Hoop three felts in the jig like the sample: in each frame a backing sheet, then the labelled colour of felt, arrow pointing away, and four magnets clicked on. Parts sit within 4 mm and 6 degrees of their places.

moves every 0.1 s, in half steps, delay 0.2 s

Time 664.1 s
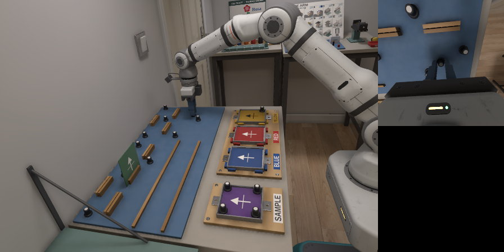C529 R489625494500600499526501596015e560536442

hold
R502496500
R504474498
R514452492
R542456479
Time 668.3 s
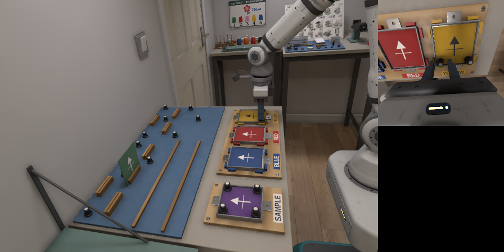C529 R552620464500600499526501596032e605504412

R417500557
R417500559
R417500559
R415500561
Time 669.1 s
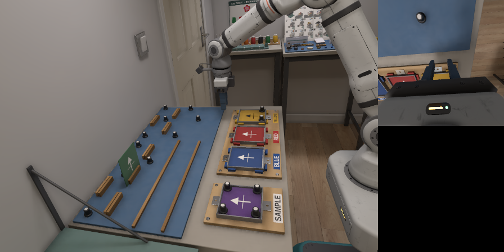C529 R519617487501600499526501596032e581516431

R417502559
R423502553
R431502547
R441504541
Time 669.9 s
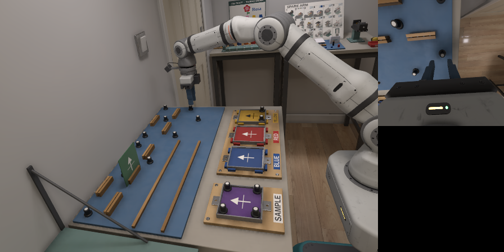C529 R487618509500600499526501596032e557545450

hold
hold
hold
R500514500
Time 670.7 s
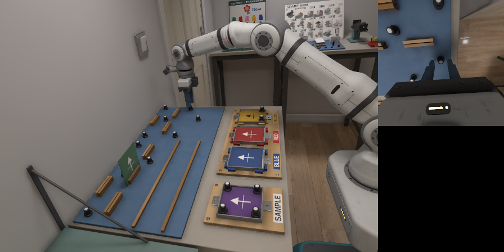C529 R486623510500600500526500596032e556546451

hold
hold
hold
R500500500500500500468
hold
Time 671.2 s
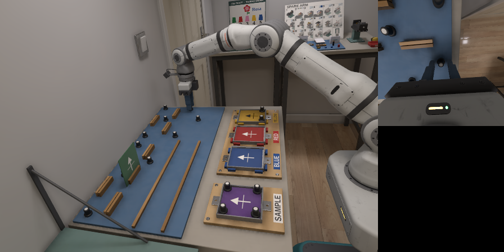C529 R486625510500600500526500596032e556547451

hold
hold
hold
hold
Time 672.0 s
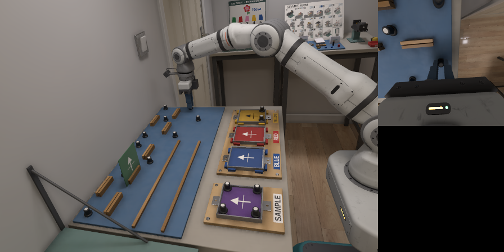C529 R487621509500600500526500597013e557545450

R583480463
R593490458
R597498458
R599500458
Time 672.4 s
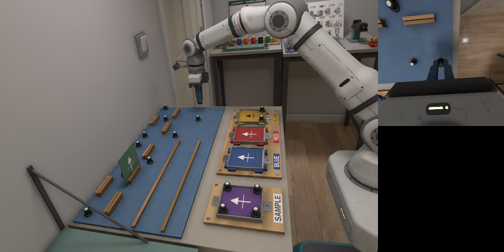C529 R500616504500600501526500596013e565533445

R599500456
R597500456
R591500460
R581500463
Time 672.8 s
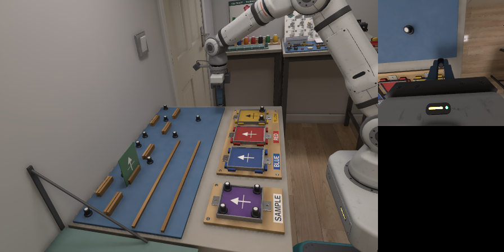C529 R524616493500600501526500596013e583516433

R567504471
R548512479
R528514488
R510508496
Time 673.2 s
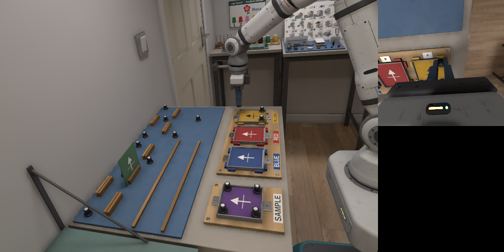C529 R537617487500600500526500596013e591511428

hold
hold
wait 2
R500508500
R498518498
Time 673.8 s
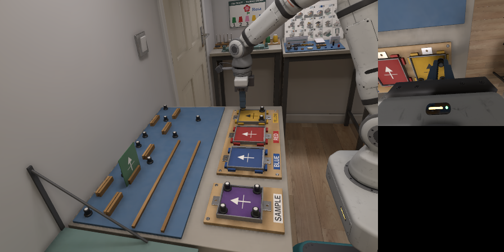C529 R540619486500600500526500596013e593510427

R498520498
R500516500
hold
R500504500
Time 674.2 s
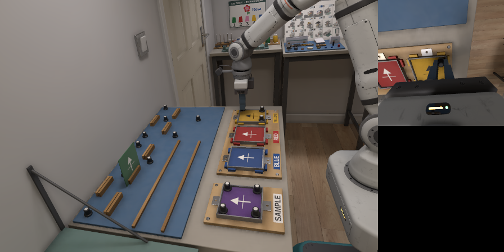C529 R539622486500600500526500596013e592511428

hold
hold
R500504500500500500519
hold
hold
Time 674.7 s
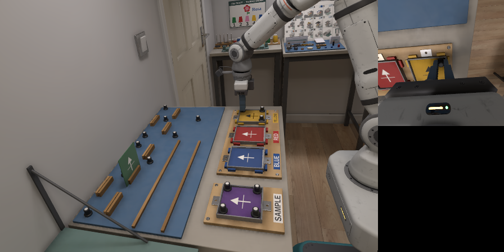C529 R540622486500600500526500596013e591511428

hold
hold
hold
R496486502
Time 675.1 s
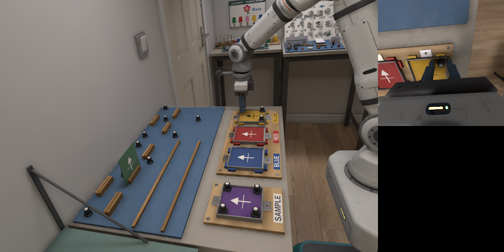C529 R540623486500600500526500596032e591511428

R486466504500500502500
R464462513502500506500
R434478527502500508500
R411494536502500510500
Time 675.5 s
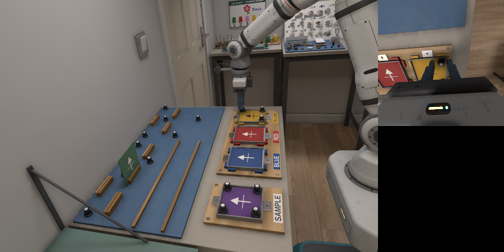C529 R537618487499600500526500596032e592511428

R401500540504500512500
R399500540504500514500
R399500542504500516500
R397500542504500516500
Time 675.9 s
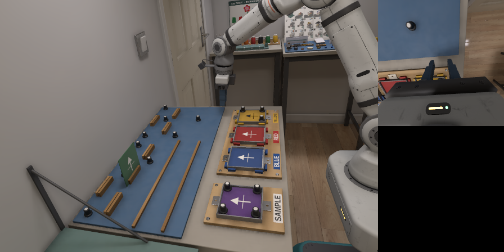C529 R518617494491600502526500596032e584516433

R399498540506500514500
R399498540506500514500
R397500540504500514500
R397500542504500514500
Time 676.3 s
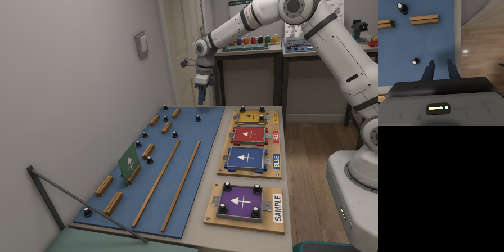C529 R496617503481598505526500596032e573525440

R399502542504500514500
R407502538504500514500
R415504535504500512500
R429504529504500508500
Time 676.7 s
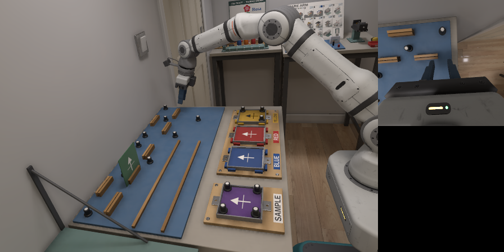C529 R472617513471595508526500596032e559542449

R444506523502500506500
R464502515
R484500508
hold
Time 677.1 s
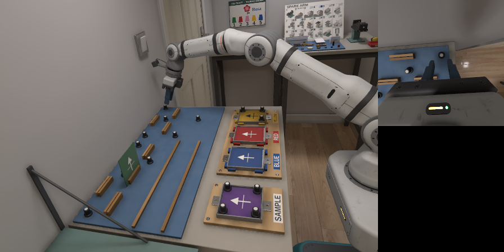C529 R460618518467594509526500596032e552554453

hold
hold
hold
hold
R518500482500500496500
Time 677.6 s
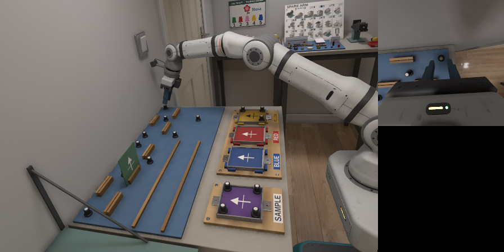C529 R459618519467594509526500596032e550558454

R537498463498500490500
R551494447496500486500
R557498441494500482500
R565498433494500480500
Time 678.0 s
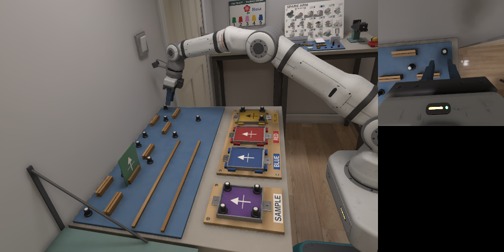C529 R464618513471595508526500596032e553551451

R569496429494500478500
R569496427492500478500
R567498431492500480500
R561500439494500482500
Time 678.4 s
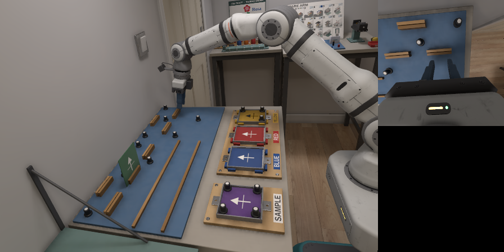C529 R480617497487599503526500596032e560535441

R553502447496500484500
R541506457496500488500
R531506469498500492500
R516504482
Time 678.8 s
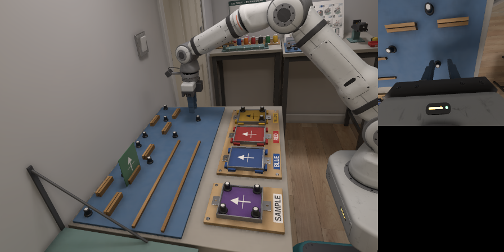C529 R491618486498600501526500596032e564528436

hold
hold
hold
hold
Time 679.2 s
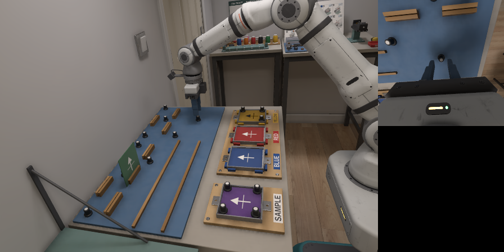C529 R494618482500600500526500596032e566526433

R502514500
R502528502
R500532502
R498526502
R500514500
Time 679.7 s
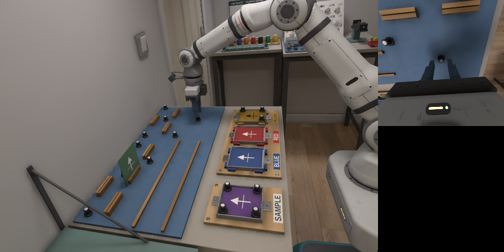C529 R494622483500600500526500596032e565527434

hold
hold
R500498500500500500468
hold
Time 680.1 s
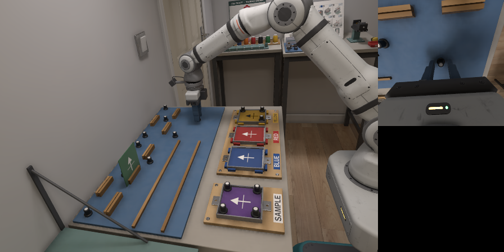C529 R494625483500600500526500596032e564528435

hold
hold
hold
hold
R502496500
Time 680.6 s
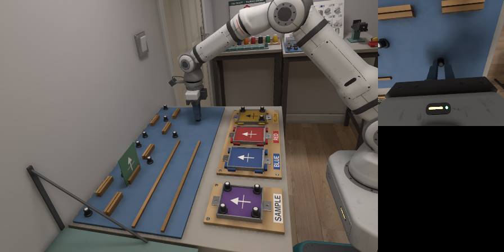C529 R494625483500600500526500596014e564528435

R504476498
R512456494
R538456485
R568470477
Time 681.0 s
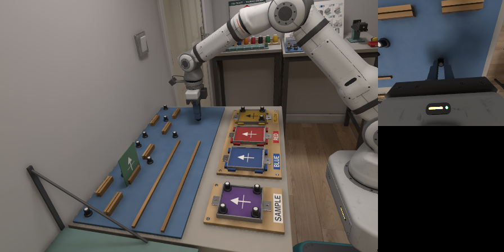C529 R494622483500600500526500596014e566526433

R587484472
R595496468
R595500466
R593500466
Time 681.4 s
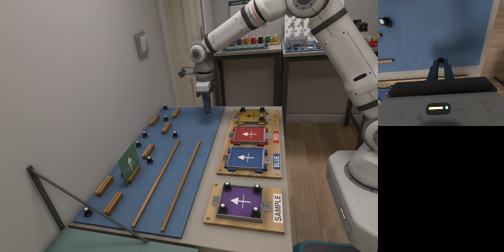C529 R509616477499600500526500596014e579515427

R585500469
R570502475
R552508481
R536514487
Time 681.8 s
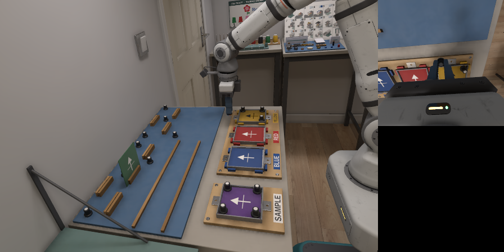C529 R528616470499600500526500596014e592508419

R518510494
R506504498
hold
R500500500
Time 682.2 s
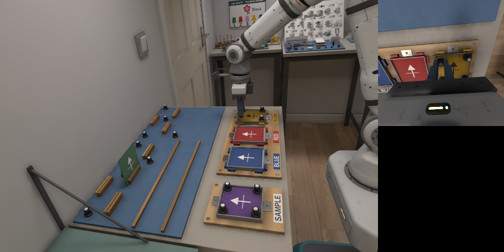C529 R535618468500600500526500596014e595507418

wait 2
R498508500
R498518500
R498520500
R500516500
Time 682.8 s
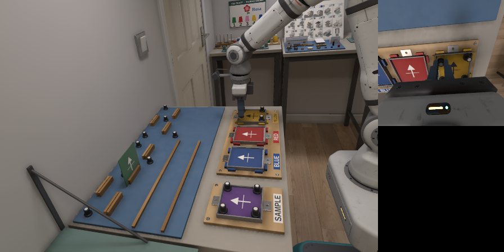C529 R535619468500600500526500596014e594508418

hold
hold
hold
R500504500500500500519
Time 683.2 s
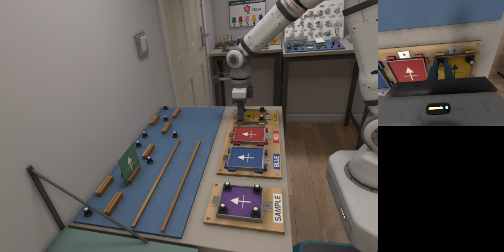C529 R535622468500600500526500596014e593508419

hold
hold
hold
hold
hold
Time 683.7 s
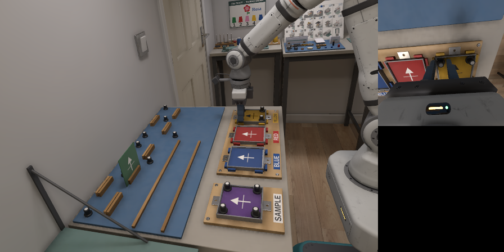C529 R535623468500600500526500596033e593508420

R494488502
R484466506
R460462513
R428478523500500502500
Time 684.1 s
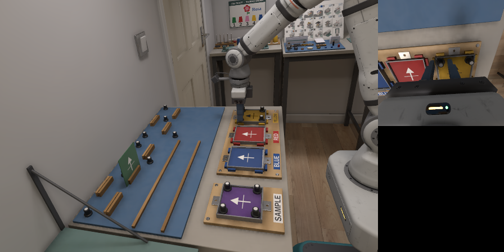C529 R534621468500600500526500596033e593508419

R401496528
R393500532500500502500
R393498532502500504500
R393498532
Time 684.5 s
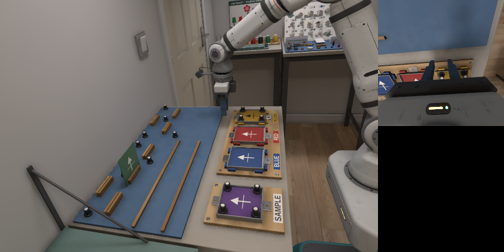C529 R514617474499600500526500596033e581514425

R391500532500500504500
R391502532500500504500
R393500532
R393500532502500504500
